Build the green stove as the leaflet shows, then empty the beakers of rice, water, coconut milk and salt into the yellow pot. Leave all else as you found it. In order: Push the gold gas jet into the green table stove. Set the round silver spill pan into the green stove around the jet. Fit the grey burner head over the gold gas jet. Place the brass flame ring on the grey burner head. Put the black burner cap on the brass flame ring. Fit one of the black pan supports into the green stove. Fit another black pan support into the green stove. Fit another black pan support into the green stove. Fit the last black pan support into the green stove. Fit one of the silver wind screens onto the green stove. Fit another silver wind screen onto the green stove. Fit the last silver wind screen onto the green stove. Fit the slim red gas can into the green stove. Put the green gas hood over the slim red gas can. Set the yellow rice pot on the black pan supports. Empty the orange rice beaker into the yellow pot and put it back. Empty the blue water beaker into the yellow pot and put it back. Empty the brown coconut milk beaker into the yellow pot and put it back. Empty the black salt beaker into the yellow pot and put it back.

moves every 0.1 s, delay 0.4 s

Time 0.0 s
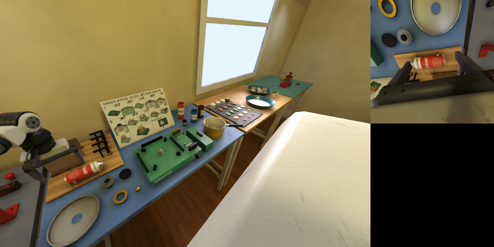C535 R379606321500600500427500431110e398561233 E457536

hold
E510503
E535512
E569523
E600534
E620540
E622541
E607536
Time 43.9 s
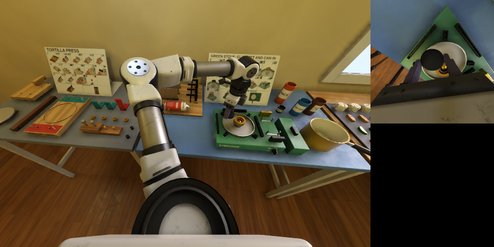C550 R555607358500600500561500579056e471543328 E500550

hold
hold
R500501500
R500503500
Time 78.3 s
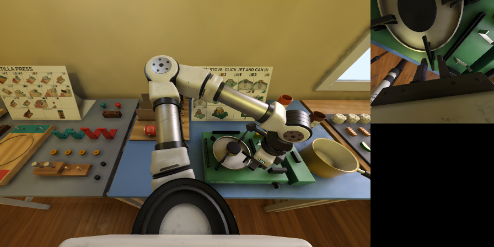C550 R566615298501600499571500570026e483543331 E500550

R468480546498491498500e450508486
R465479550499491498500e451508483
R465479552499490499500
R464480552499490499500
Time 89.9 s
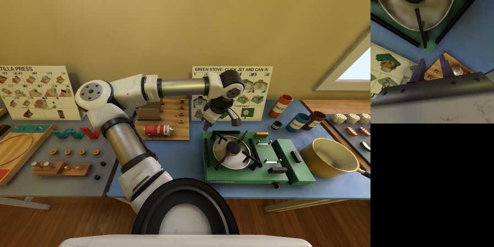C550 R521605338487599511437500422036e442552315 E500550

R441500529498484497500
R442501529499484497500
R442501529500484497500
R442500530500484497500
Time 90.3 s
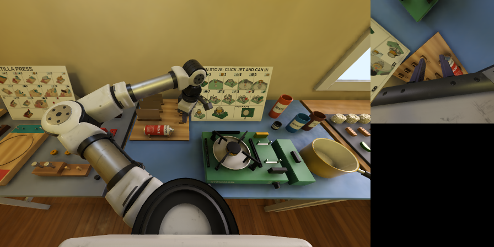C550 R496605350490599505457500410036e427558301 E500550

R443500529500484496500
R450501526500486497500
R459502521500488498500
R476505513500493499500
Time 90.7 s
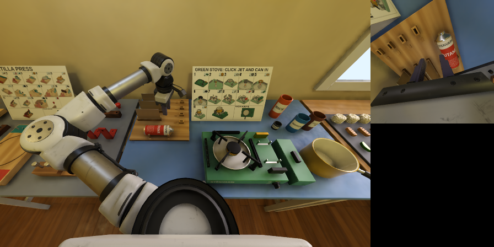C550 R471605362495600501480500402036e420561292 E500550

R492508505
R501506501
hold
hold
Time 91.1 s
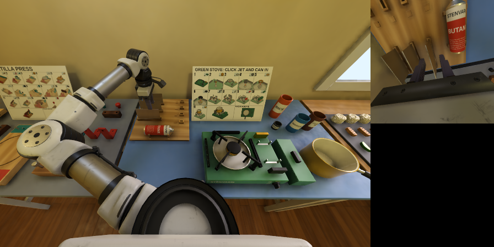C550 R452606372500600500499500400036e419562289 E500550

R500500500
R499503500
R495514500
R491526500
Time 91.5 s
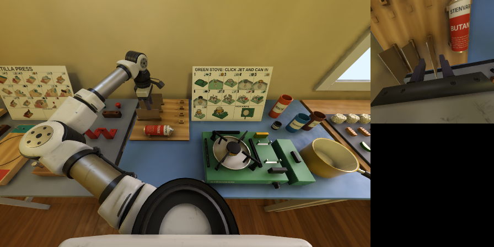C550 R451608372500600500499500400036e419564289 E500550

R492533499
R497534500
R500532500
R501528500
R500517500
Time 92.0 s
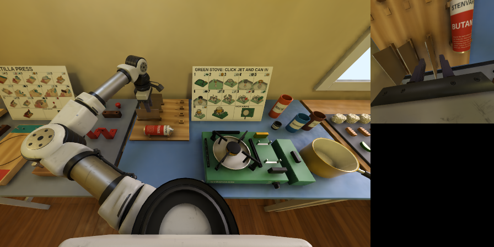C550 R450612372500600500499500400036e418566289 E500550

hold
hold
hold
R500500500500500500464
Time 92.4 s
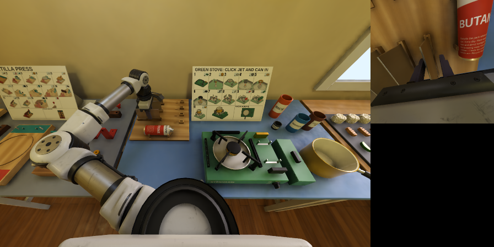C550 R448627372500600500500500400036e417573288 E500550

hold
hold
hold
hold
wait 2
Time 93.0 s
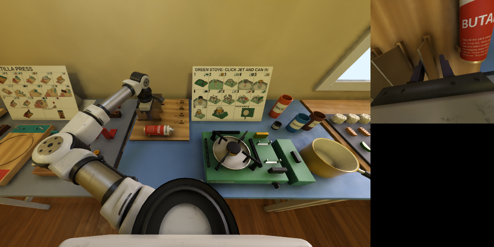C550 R448628372500600500500500400035e417574288 E500550

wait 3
R500487500e500498500
R503475499500499500500
R517470493500494500500
R533471485500489500500
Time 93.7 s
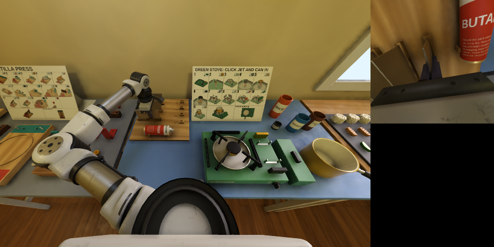C550 R448628372500600500500500400002e417574288 E500550

R545470481500485501500
R550469479500483501500
R552468478499482500500
R551467477499482500500
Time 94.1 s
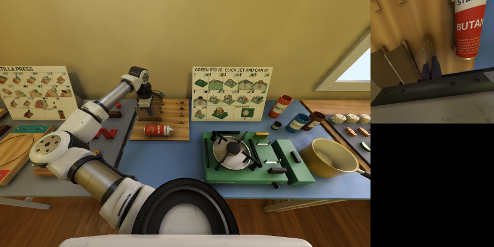C550 R451621371500600500503500400002e417571288 E500550

R553469477499482500500
R554471477499482500500
R555475476499482500500
R556479476499482500500
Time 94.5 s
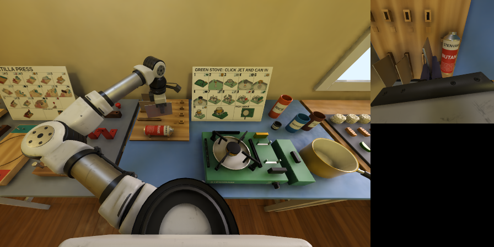C550 R471608363498600500526500404002e419563290 E500550

R558484475499482500500
R559487475499482500500
R560492475499482500500
R560496474499482500500
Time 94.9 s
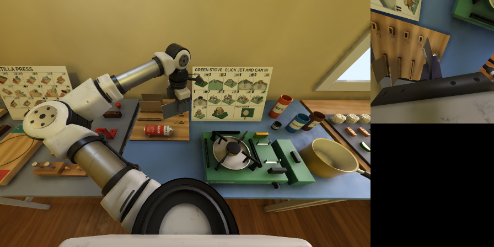C550 R493596353498600499550500414002e426552297 E500550

R560498474499482500500e539493530
R560499474499482500500e542500532
R560500475499483499500e546506533
R560501475499482500500e550502529
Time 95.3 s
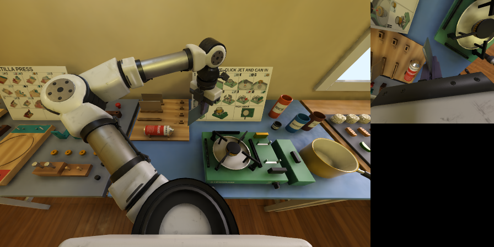C550 R518590342497600497571500430002e438542307 E500550

R559505474499481500500e553507528
R558510475499480500500e554503522
R553522477499478500500e550514521
R545534480499477500500e543520518
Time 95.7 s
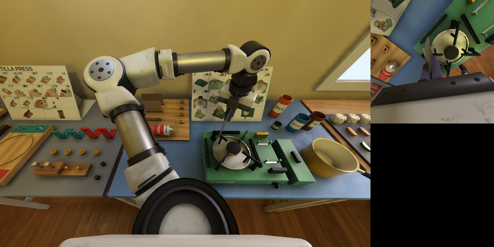C550 R544589331497600496587500450002e456539320 E500550

R530542487499480499500e527520512
R515541494499485499500e511516507
R504530498500491499500
R501517499
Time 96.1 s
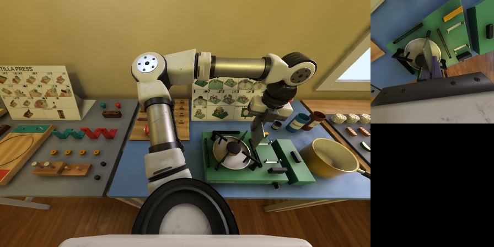C550 R568594321498600494597501477002e479542330 E500550

R500507500
hold
hold
hold
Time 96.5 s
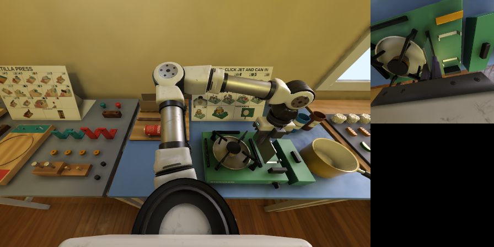C550 R576610317500600493600500500002e487549334 E500550

R499501501500501500500
R499502501
R500503501
R500503500
R500502500
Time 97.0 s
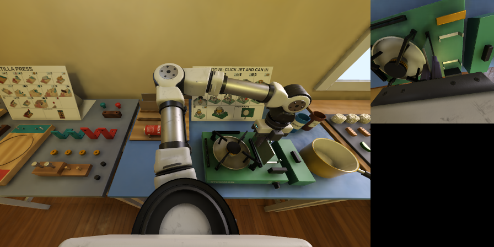C550 R576612317500600493600500500002e487550334 E500550

hold
hold
R501500500
R501501500
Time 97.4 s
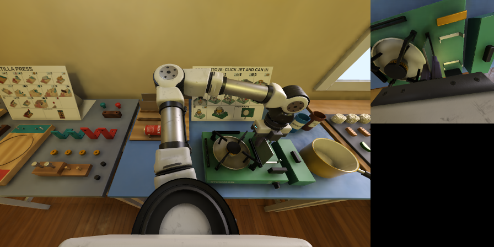C550 R576613318500600493600500499002e487550334 E500550

R501503500
R500504500
R500503500
hold
hold
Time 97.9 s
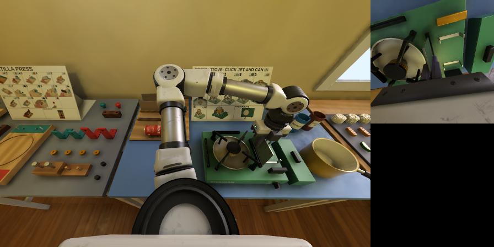C550 R576614318500600493600500499002e487551334 E500550

hold
R500501502
R500503503501500500500
R500505502503500500500
R500507500504500500500
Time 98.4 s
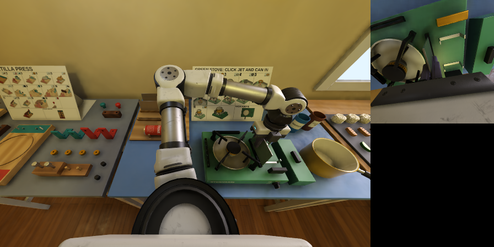C550 R576615318500600493600500499002e487551334 E500550

R500508499504500500500
R500508499504500500500
R500505499
hold
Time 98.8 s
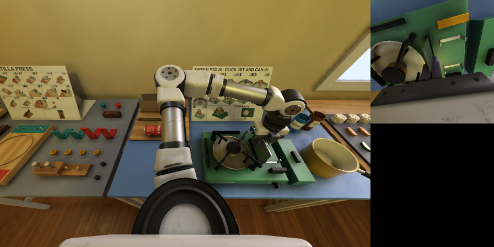C550 R576616319500600496600500499002e487551334 E500550

hold
R500501500500500500534
hold
hold
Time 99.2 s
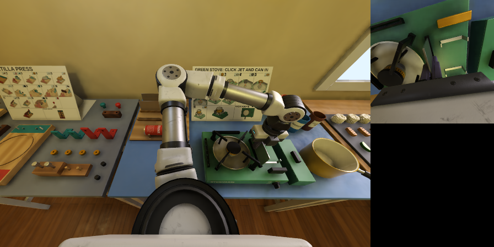C550 R576619318500600500600500499002e488550335 E500550

hold
hold
hold
hold
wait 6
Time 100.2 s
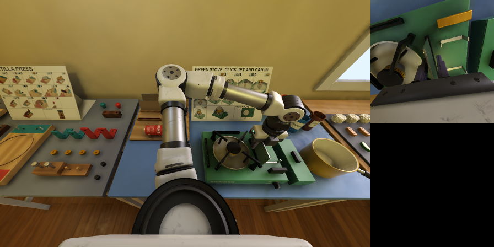C550 R576619318500600500600500499030e488551334 E500550

hold
R500492500
R500483500
R500476500
R500473500
R500470500
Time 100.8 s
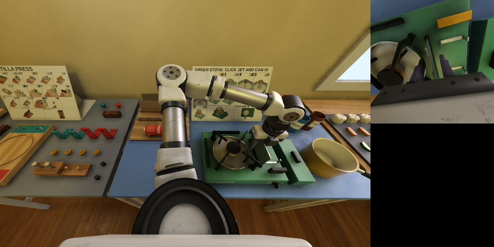C550 R576619318500600500600500499036e488551334 E500550

R497470502500501500500
R484473510501507500500
R469479519501515500500e467504495
R455487526500520500500
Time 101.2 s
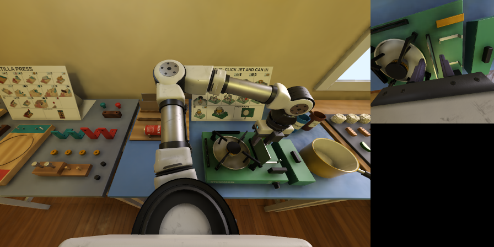C550 R576610318500600500600500499036e487546333 E500550

R447494530500521501500
R443497532500520501500
R443499533500520500500
R442500533500520500500
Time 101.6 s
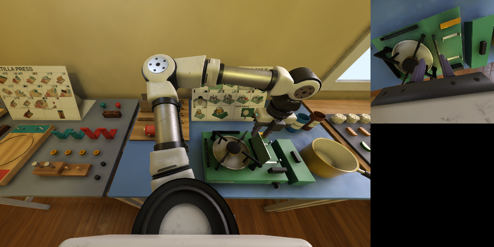C550 R570599322500600501599500489036e480544331 E500550

R443501533500520501500
R443501533501520501500e461507474
R443501533501521501500e465503473
R442501533500521501500e470505475
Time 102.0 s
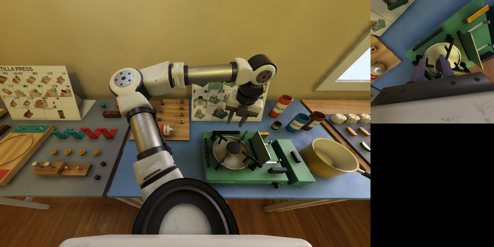C550 R547597335501600500592500460036e457550325 E500550

R443502533500520501500e474503476
R443504533500520501500e478497476
R443504532501520501500
R443506532501520500500
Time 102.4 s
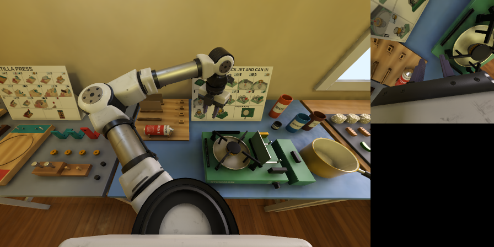C550 R522597349501600500576500435036e440555314 E500550

R443507533500521500500
R443509533500521501500
R443510532500520501500
R444510533501520501500
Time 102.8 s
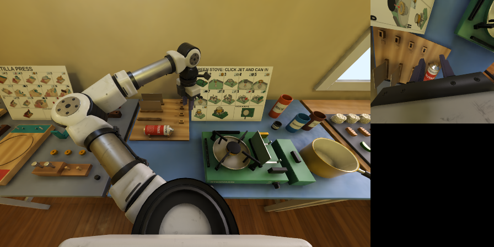C550 R498598363500600500554500416036e430556305 E500550

R445509532501520501500
R451509529500518501500
R460508524500515501500
R478509514501509501500
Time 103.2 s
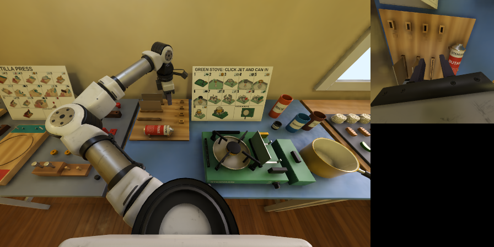C550 R474602376501600499527499404036e427561301 E500550

R493510505
hold
hold
R501500500
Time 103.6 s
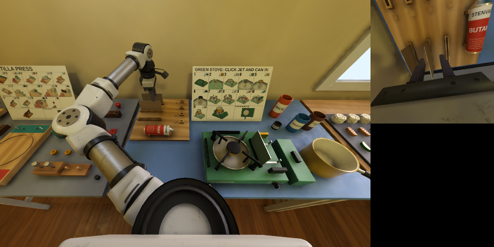C550 R453605388501600499502499400036e428563303 E500550

hold
hold
hold
R496513502
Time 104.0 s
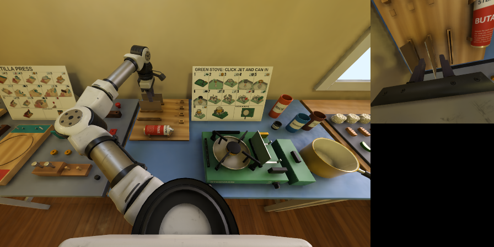C550 R451608389500600500499500400036e428564303 E500550

R493526502
R494533502
R498533500
R500531500
R500527500
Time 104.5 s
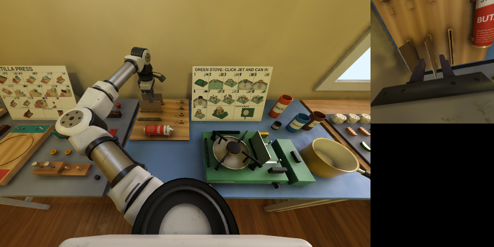C550 R450612390500600500499500400036e427565303 E500550

R500516500
hold
hold
hold
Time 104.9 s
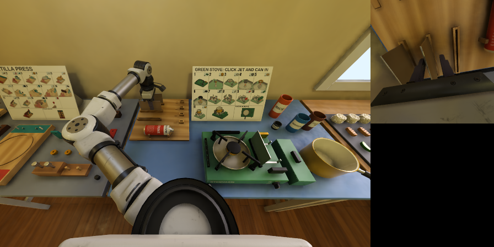C550 R449625390500600500499500400036e426572303 E500550

R500500500500500500464
hold
hold
hold
hold
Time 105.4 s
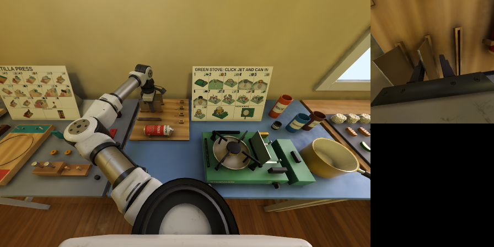C550 R449628390500600500499500400036e426574303 E500550

hold
hold
hold
R500487500
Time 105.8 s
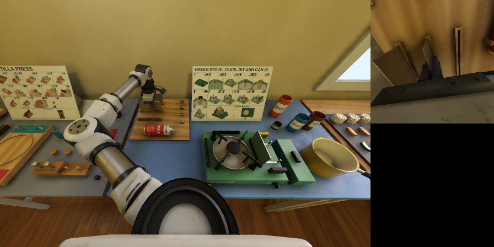C550 R449628390500600500499500400003e426574302 E500550

R503476499
R519475492
R537481483
R550484477500500501500e500496500
R554484474e501495501
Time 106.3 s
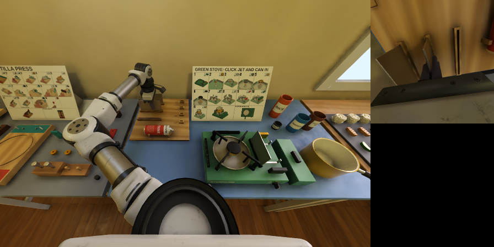C550 R449624390500600500499500400002e426573302 E500550

R557485474e505493506
R557487474499500501500e507491508
R558489473e511494513
R558490473e513494515
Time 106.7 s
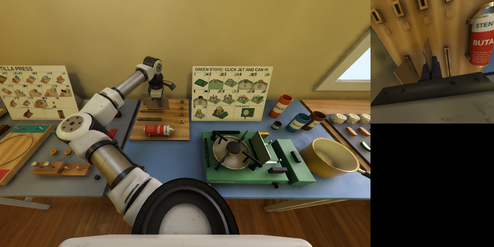C550 R465616382499600500499500400002e426569302 E500550

R558492473500500500500
R558495473500500501500
R558497473
R558498473
